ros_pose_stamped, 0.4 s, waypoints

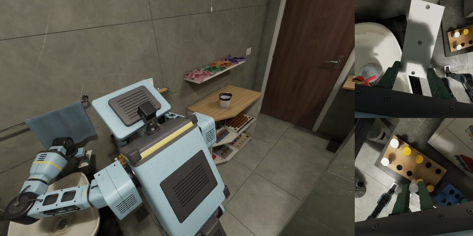R 507 84 77, 8 8 -99, 76 -65 1, 19. L 506 356 173, 15 -7 -99, -42 -91 0, 57. Base. Camera -403 232 864, 67 -49 -56, -65 -75 -12
right_pose: {position: {x: 0.5070, y: 0.0835, z: 0.0775}, orientation: {x: -0.906, y: -0.419, z: -0.053, w: 0.021}}
right_gripper: {position: 0.0188}
left_pose: {position: {x: 0.5058, y: 0.3557, z: 0.1733}, orientation: {x: 0.973, y: -0.216, z: 0.079, w: 0.017}}
left_gripper: {position: 0.0573}
base: {forward: 0.0000, left: 0.0000, turn_left: 0.000}

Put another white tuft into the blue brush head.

right_pose: {position: {x: 0.5063, y: -0.0557, z: 0.1048}, orientation: {x: -0.907, y: -0.418, z: -0.051, w: 0.021}}
right_gripper: {position: 0.0139}
left_pose: {position: {x: 0.5059, y: 0.3549, z: 0.1739}, orientation: {x: 0.973, y: -0.216, z: 0.079, w: 0.016}}
left_gripper: {position: 0.0473}
